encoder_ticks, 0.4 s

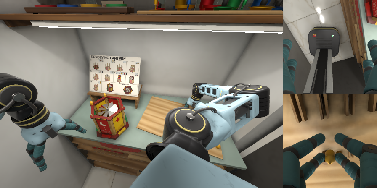R joints 87 130 -119 75 -79 60 -58, 36 -708 865, 0 0 -100, -100 -1 0, 13, tips 19 -14 131, 19 15 131, -19 15 132, -19 -16 132. L joints 100 2 -83 84 -81 99 -6, 402 -81 1115, 0 0 -100, 0 -100 0, 112, tips 19 66 131, 19 -66 131, -19 -66 131, -19 66 131. Torso joints 748. Base. Head -60 39. Camera 94 -78 1459, 39 -67 -63, -86 -50 0
3038,3521,699,2905,1144,2736,1387,13,19,-14,131,19,15,131,-19,15,132,-19,-16,132,3182,2069,1109,3005,1126,3170,1975,112,19,66,131,19,-66,131,-19,-66,131,-19,66,131,748,0,0,2048,1368,2494

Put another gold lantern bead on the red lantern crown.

2959,3511,818,3100,1089,2771,1572,13,19,-14,131,19,15,131,-19,12,130,-19,-12,130,3182,2069,1109,3004,1126,3170,1974,112,19,66,131,19,-66,131,-19,-66,131,-19,66,131,748,0,0,2048,1369,2495
